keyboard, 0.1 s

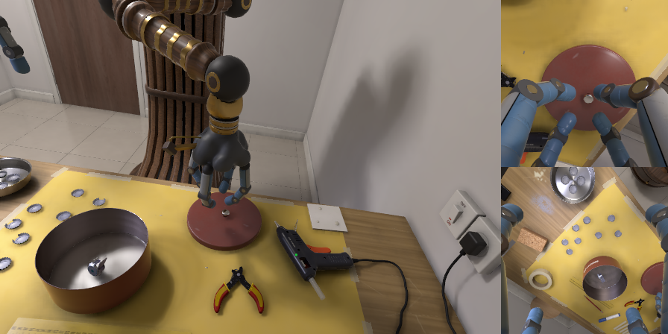R -482 179 492, 0 100 0, 100 0 -8, 195, tips 0 -110 179, 109 0 179, 0 109 179, -109 0 179. L -23 450 506, -1 100 -1, -93 0 38, 41, tips 0 30 179, 29 0 179, 0 -30 179, -29 0 179. Camera 559, 7 58 81, 99 -13 0

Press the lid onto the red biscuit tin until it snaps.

L> d6 f6 w3 x1
